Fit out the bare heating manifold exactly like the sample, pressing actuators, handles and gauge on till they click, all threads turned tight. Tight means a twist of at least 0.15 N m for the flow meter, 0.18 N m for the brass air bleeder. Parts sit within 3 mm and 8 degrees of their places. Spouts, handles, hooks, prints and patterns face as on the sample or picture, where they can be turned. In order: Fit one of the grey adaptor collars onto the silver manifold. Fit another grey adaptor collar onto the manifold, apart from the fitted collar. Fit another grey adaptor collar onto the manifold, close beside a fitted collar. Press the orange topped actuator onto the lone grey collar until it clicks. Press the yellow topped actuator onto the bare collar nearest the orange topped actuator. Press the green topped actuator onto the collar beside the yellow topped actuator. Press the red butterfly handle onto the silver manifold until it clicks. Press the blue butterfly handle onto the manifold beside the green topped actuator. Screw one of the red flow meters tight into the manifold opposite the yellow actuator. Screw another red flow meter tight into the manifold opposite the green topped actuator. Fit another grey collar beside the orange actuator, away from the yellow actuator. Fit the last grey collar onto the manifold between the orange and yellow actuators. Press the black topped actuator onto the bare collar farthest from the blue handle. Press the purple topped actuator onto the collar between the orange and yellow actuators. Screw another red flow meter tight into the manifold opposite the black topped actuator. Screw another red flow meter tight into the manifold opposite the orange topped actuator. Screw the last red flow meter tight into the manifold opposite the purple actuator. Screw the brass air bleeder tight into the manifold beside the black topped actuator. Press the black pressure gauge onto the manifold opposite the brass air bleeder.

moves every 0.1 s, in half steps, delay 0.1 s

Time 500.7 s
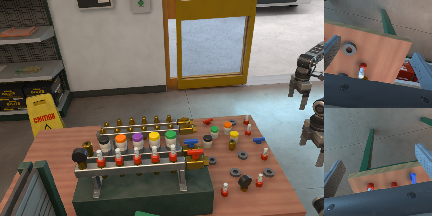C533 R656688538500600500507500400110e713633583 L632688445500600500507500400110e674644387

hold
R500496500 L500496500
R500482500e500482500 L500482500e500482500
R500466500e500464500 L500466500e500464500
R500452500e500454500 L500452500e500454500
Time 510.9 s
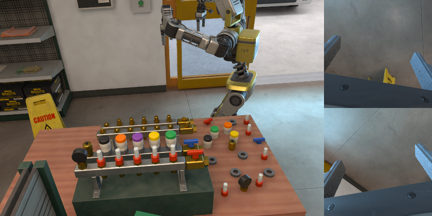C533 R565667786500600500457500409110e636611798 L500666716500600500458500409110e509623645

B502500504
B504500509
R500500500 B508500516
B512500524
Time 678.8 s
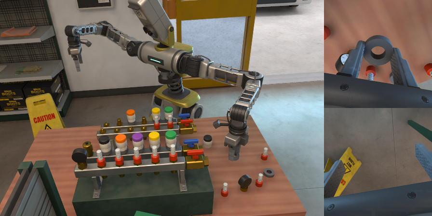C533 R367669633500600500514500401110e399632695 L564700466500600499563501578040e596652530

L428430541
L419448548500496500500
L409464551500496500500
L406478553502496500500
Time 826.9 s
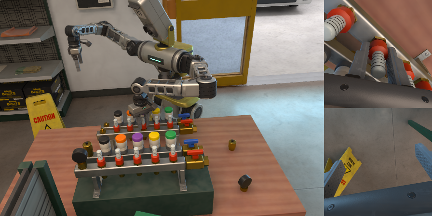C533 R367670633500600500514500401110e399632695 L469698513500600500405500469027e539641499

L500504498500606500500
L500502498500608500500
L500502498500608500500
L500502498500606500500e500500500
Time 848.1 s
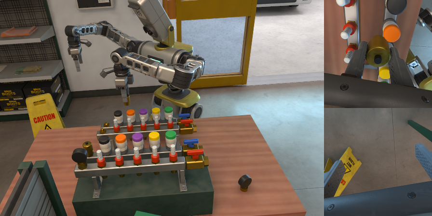C533 R367669633500600500514500401110e399632695 L444669531501600499504500600033e509629506

L398528522500472502500
L406546521500474502500
L421568517500474502500
L439586511502476502500
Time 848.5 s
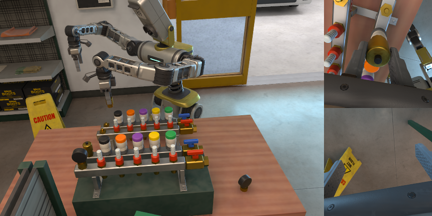C533 R367670633500600500514500401110e399632695 L424678535502600499484501599033e492632515

L462592506502478502500
L480588502500480502500
L490566501500486502500
L496542500502484502500
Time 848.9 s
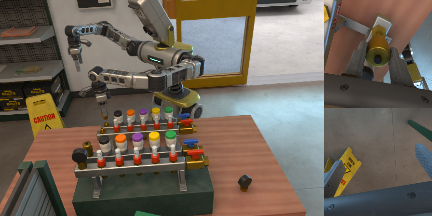C533 R367669633500600500514500401110e399632695 L418695536501600500470501595033e487641517

L500518500500454502500
L502506500500420500500
L500498500500404500500
L500498500500400500500
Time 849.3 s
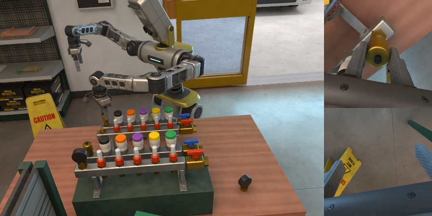C533 R367669633500600500514500401110e399632695 L418698536500600500428500569033e488642517

L500500500500400500500
L500500500500400500500
L500500500500400500500
L500498500500400500500
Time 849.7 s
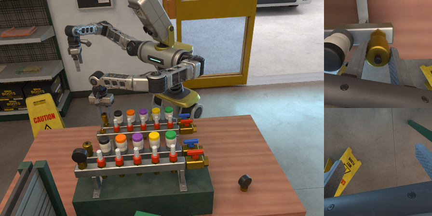C533 R367669633500600500514500401110e399632695 L418698536500600500400500502033e488641517

L500498500500398500500
L500498500500398500500
L500500500500400500500
L498500500500406500500
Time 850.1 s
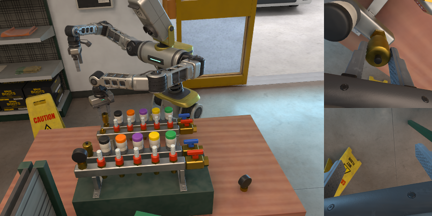C533 R367670633500600500514500401110e399632695 L418698536500600500426500433033e488640517

L498500500500440500500
hold
hold
hold
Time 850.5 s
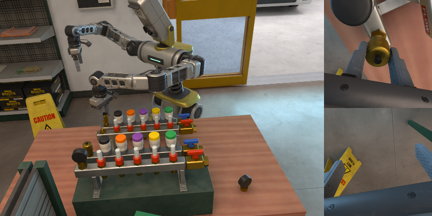C533 R367670633500600500514500401110e399632695 L418698536500600500446500416033e488640517

L502502500
L502506500
L500510498
L500510500
L500510500
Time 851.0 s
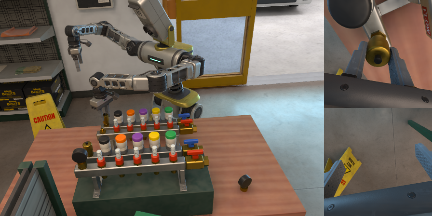C533 R367670633500600500514500401110e399632695 L418700536500600500445500416033e488641517

L500510500
hold
hold
L500504500500542500500
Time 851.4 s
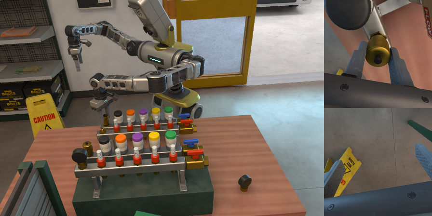C533 R367669633500600500514500401110e399632695 L418701536500600500445500416033e488641517

L500504500500586500500
L500504500500604500500
L500504500500606500500
L500504500500608500500
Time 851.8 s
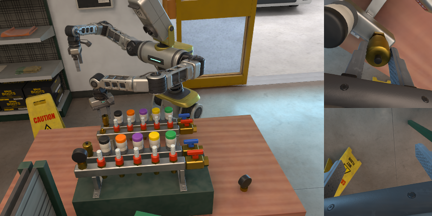C533 R367669633500600500514500401110e399632695 L418701536500600500405500470033e487642517

L500502500500608500500
L500502500500606500500
L500502500500606500500
L500502500500606500500
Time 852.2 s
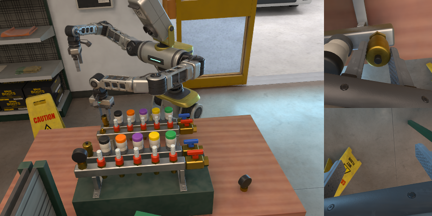C533 R367669633500600500514500401110e399632695 L418701536500600500412500547033e487644517

L500502500500606500500
L500502500500606500500
L500502500500606500500
L500502500500606500500
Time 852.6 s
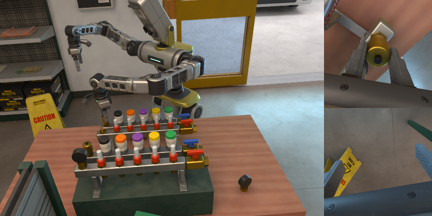C533 R367669633500600500514500401110e399632695 L418701536500600500471500596033e487644516

L500502500500606500500
L500502500500606500500
L500502500500606500500
L500502500500606500500
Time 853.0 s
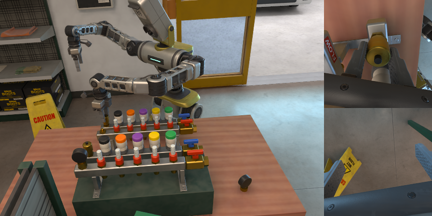C533 R367669633500600500514500401110e399632695 L418701536500600500547500588033e487645516

L500502500500606500500
L500500500500606500500
L500500500500606500500
L500500500500604500500
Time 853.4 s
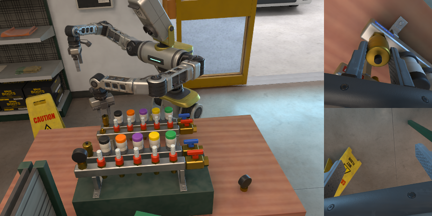C533 R367670633500600500514500401110e399632695 L418701536500600500596500529033e488646516

L500500500500604500500
L500500500500606500500
L500500500500606500500
L500500500500606500500
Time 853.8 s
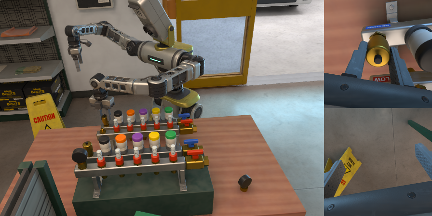C533 R367669633500600500514500401110e399632695 L418701536500600500588500453033e488646516

L500500500500606500500
L500500500500606500500
L500500500500606500500
L500500500500604500500
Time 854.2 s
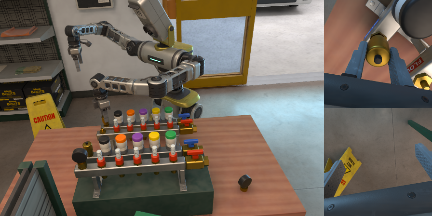C533 R367669633500600500514500401110e399632695 L418701536500600500529500404033e488647516

L500500500500598500500
L500500500500562500500
L500500500500524500500
hold
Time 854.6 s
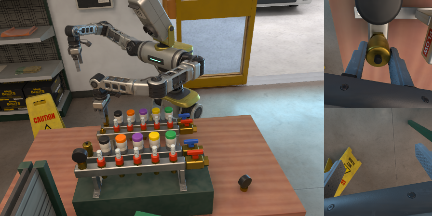C533 R367669633500600500514500401110e399632695 L418701536500600500482500402033e488647516

hold
L500500500500500500510
L500500500500500500508
hold
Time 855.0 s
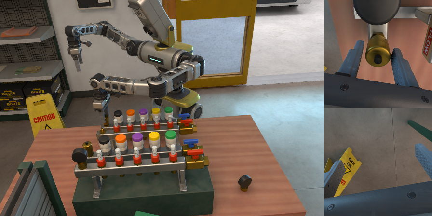C533 R367669633500600500514500401110e399632695 L418701536500600500482500402041e488647516

hold
L500500500500492500500
L500500500500456500500
L500500500500416500500
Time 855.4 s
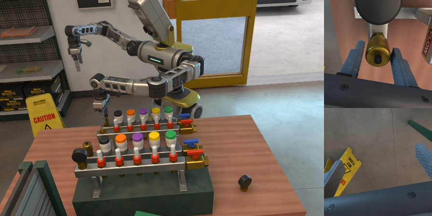C533 R367669633500600500514500401110e399632695 L418701536500600500504500400041e488647516

L500500500500396500500e500492500
L500500500500394500500
L500500500500394500500
L500500500500394500500
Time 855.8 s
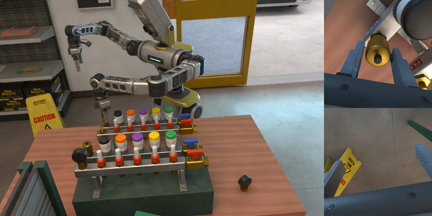C533 R367669633500600500514500401110e399632695 L418701536500600500567500426041e488646516

L500500500500394500500
L502500500500394500500
L500500500500392500500
L500500500500392500500
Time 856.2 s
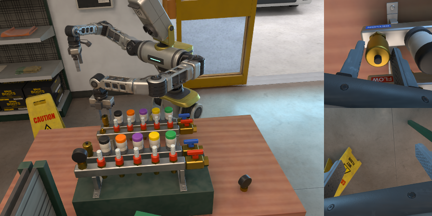C533 R367669633500600500514500401110e399632695 L418701536500600499600500495041e488646516

L500500500500394500500
L500500500500394500500
L500500500500394500500
L500500500500394500500
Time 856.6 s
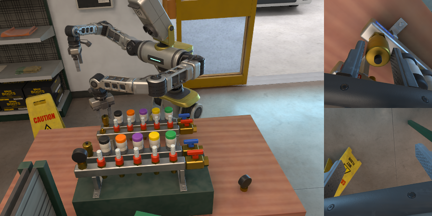C533 R367669633500600500514500401110e399632695 L418701536500600500574500568041e487645516

L500500500500394500500
L500500500500394500500
L500500500500392500500
L500500500500392500500
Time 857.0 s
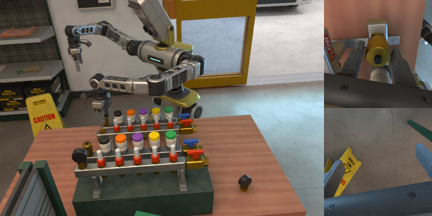C533 R367669633500600500514500401110e399632695 L418701536501600500503500600041e487645516

L500500500500394500500e502490500
L500500500500394500500
L500498500500394500500
L500500500500394500500
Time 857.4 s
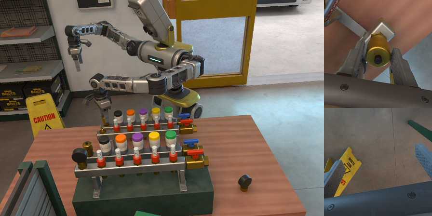C533 R367670633500600500514500401110e399632695 L418701536500600501431500573041e488643516

L500500500500394500500
L500500500500394498500
L500500500500394498500
L500500500500392500500
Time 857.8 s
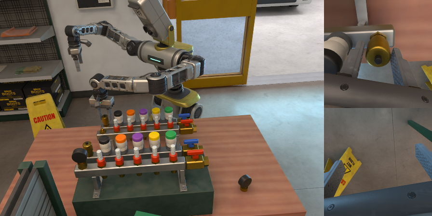C533 R367669633500600500514500401110e399632695 L418701536500600501400500502041e487643517

L500500500500392500500
L500500500500394500500
L500500502500394500500
L500500500500400500500
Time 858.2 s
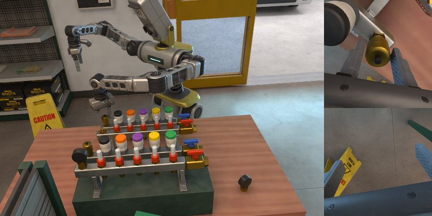C533 R367670633500600500514500401110e399632695 L418701536500600500428500430041e488641516

L500500500500438500500
L500500500500478500500
hold
L500500500500500500460
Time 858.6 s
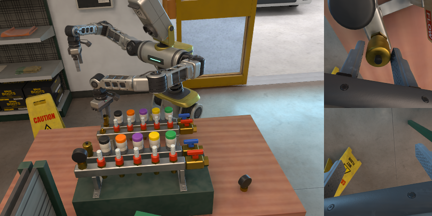C533 R367669633500600500514500401110e399632695 L418701536499600500451500413041e488641516

hold
hold
hold
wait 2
L500500500500544500500
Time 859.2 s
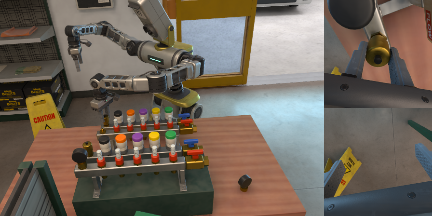C533 R367669633500600500514500401110e399632695 L418701536499600500451500413033e488641516

L500500500500588500500
L500500500500606500500
L500500500500606500500
L500500500500606500500
